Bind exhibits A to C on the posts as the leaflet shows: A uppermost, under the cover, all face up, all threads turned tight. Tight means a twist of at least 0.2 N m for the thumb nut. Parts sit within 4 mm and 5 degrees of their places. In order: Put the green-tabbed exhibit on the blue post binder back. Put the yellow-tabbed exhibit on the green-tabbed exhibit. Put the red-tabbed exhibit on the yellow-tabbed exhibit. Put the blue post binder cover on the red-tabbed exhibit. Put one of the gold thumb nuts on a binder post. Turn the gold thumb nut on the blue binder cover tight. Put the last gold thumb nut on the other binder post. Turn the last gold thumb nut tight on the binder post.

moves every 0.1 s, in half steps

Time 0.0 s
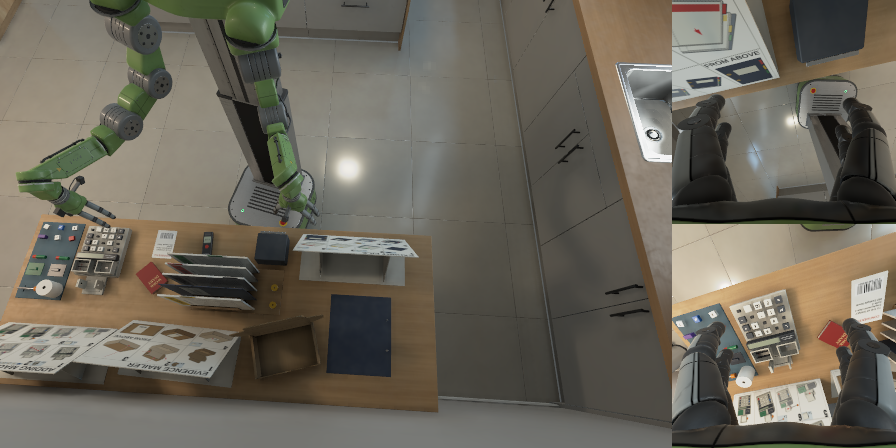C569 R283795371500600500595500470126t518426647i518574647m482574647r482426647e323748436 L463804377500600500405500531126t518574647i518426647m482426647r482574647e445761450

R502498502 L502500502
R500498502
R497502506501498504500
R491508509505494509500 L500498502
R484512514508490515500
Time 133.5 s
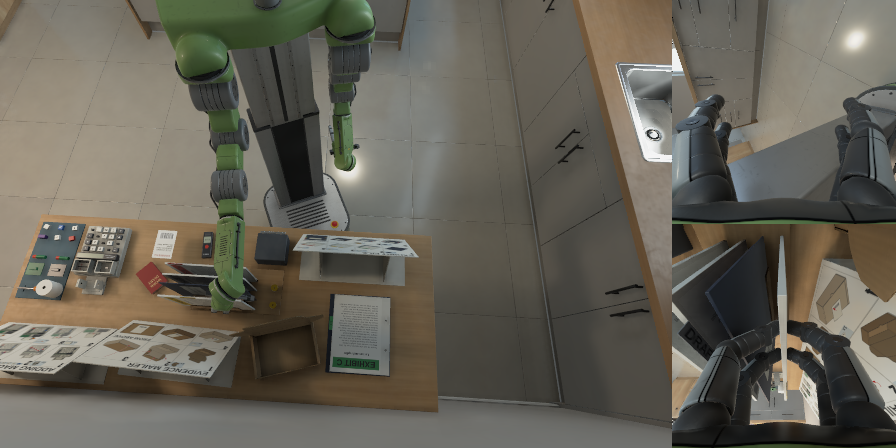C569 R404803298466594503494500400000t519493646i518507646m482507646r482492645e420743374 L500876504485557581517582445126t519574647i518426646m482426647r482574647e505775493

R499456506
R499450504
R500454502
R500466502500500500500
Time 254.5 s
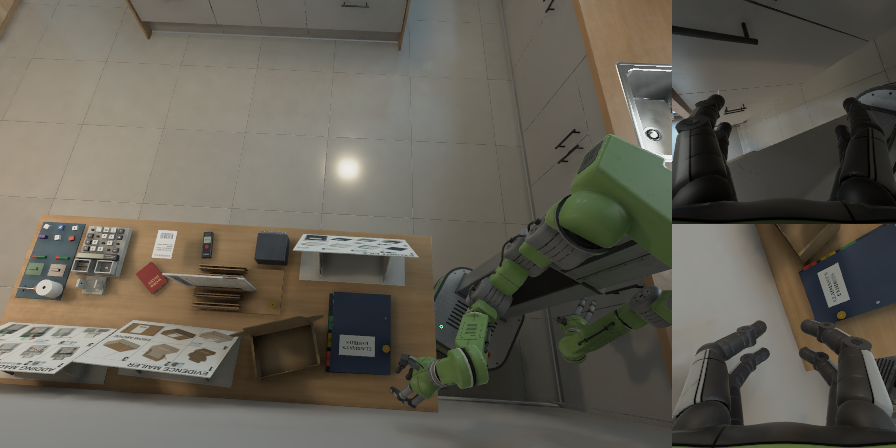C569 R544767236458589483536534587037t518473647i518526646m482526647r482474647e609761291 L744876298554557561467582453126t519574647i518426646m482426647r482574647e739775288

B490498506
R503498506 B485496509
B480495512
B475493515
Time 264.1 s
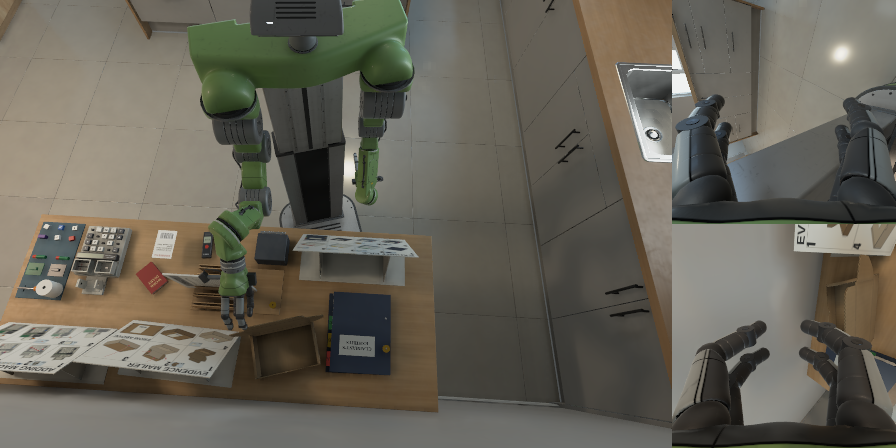C569 R436741276502564423509576564037t518473647i518526646m482526647r482474647e435763369 L528876464495557582510582443126t519574647i518426646m482426647r482574647e532775453

R482436484472544462500
R464498478502546488500
R468560498532530522500
R484598528551506551500
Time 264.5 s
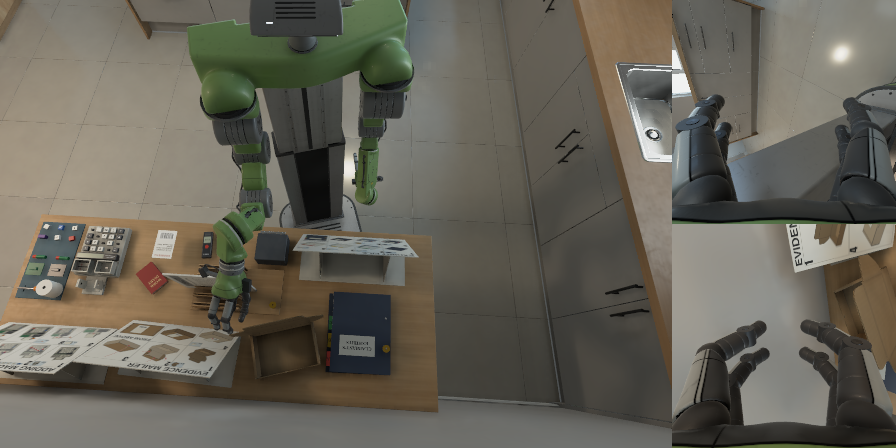C569 R430744275483569429525572564037t518473647i518526646m482526647r482474647e436761367 L528876464495557582510582443126t519574647i518426646m482426647r482574647e532775453

R497612554561484565500
R507608570563468567500
R515604578561460561500
R519606576559456551500e507526546
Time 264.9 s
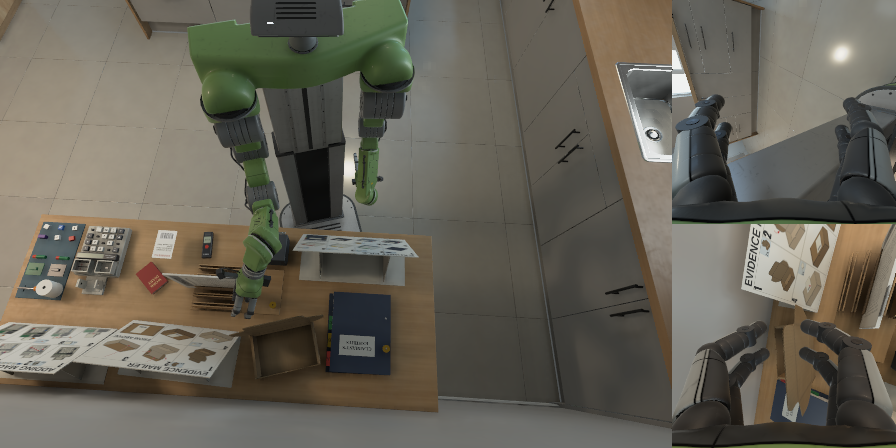C569 R431767290462581456480540590037t518473647i518526646m482526647r482474647e440765374 L528876464495557582510582443126t519574647i518426646m482426647r482574647e532775453

R525610566554458533500e501524544
R529616554548466517500e498522538
R536618540540480498500e496516528
R542618530530492484500e496512518
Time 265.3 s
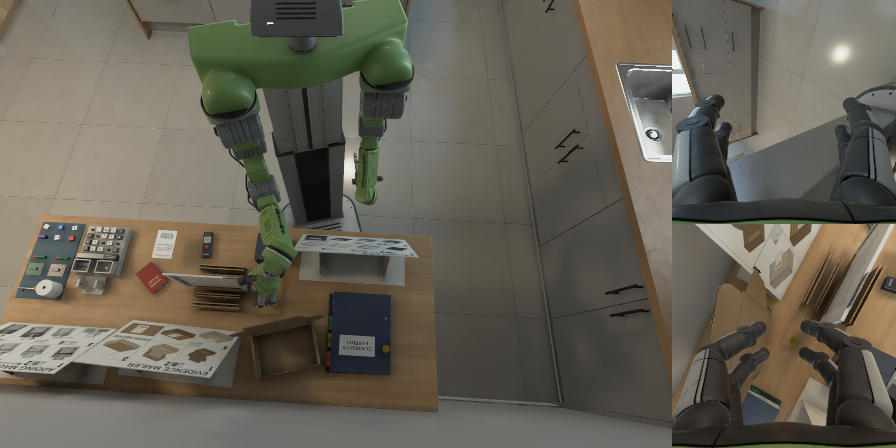C569 R438791301462589474459509591037t518473647i518526646m482526647r482474647e440769382 L528876464495557582510582443126t519574647i518426646m482426647r482574647e532775453

R546618523524506472500e496510510
R548618517520520464500e496510498
R552614513519534456500e496508490
R552612511519544454500e496508488
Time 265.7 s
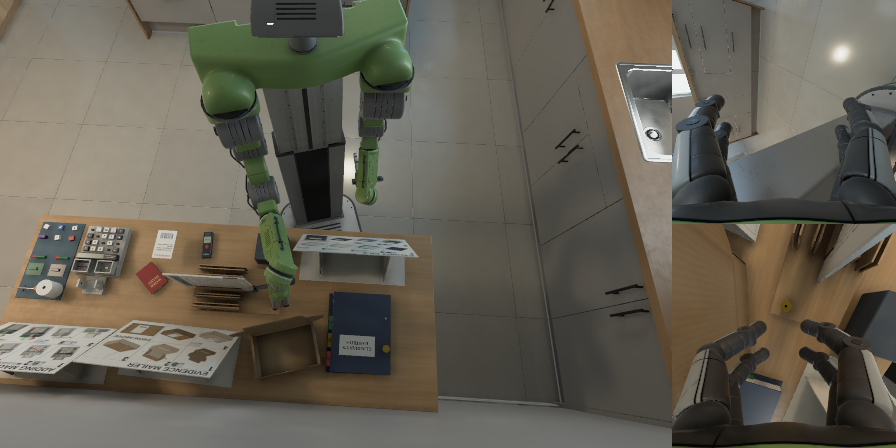C569 R449816304484598493477503597037t518473647i518526646m482526647r482474647e439772382 L528876464495557582510582443126t519574647i518426646m482426647r482574647e532775454

R528600502514538462500e492514490 Le500500498
R498586494508528474500
R472570488502516486500
R458558486500506494500
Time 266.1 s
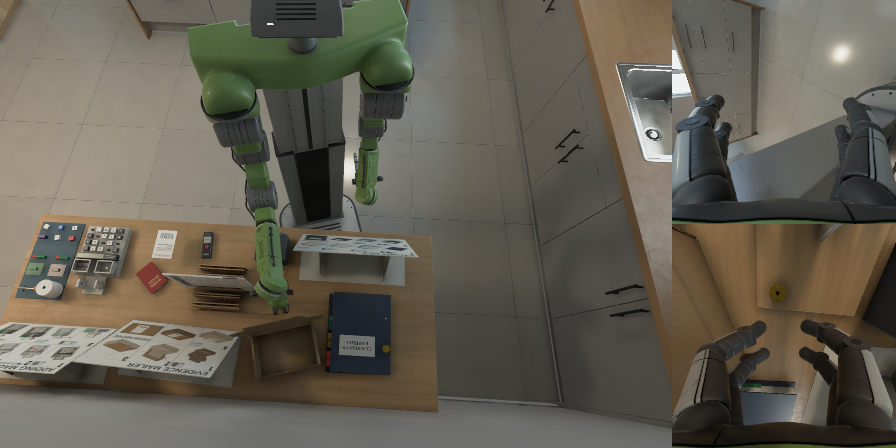C569 R450833304499600501494499600037t518473647i518526646m482526647r482474647e438774379 L528876464495557582510582443126t519574647i518426646m482426647r482574647e532775453

R460544488
R470530490
R484516494
R492504498
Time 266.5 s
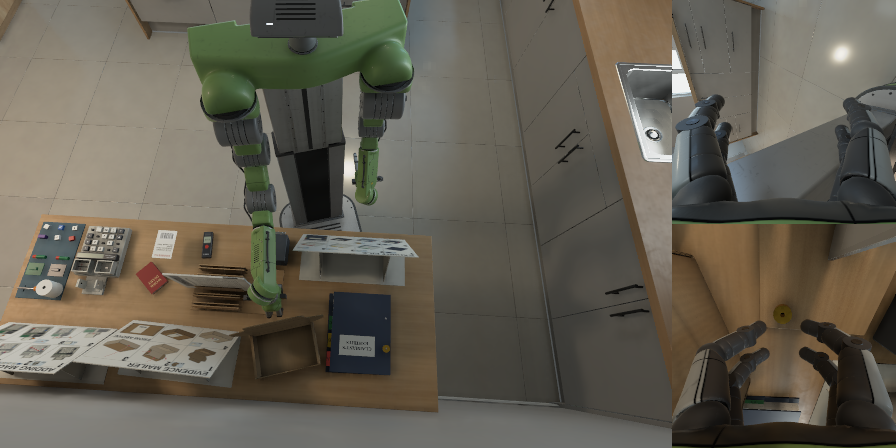C569 R444840302500600501494499600037t518473647i518526646m482526647r482474647e437776378 L528876464495557582510582443126t519574647i518426646m482426647r482574647e532775453

hold
hold
R500508500e500490500 Le500492488
R500520498498500500500
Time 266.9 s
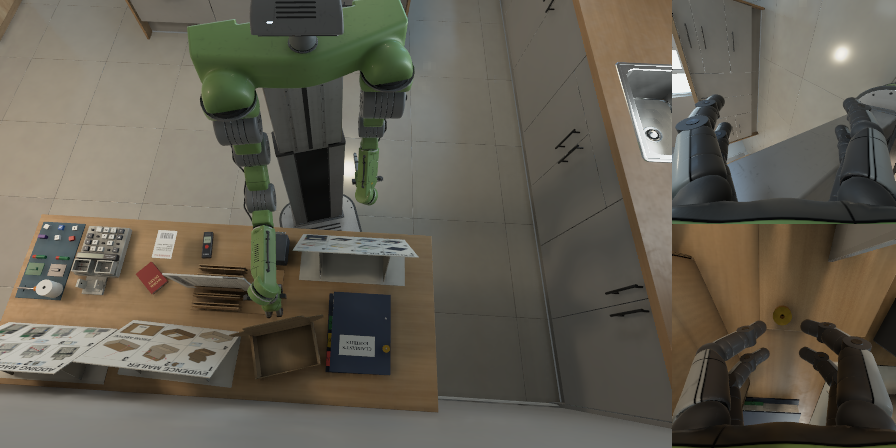C569 R443841302500600500494500600037t518473647i518526646m482526647r482474647e437775378 L528876464495557582510582444126t519574647i518426646m482426647r482574647e532775453

R498528498
R498532500
R498526500
R500524502
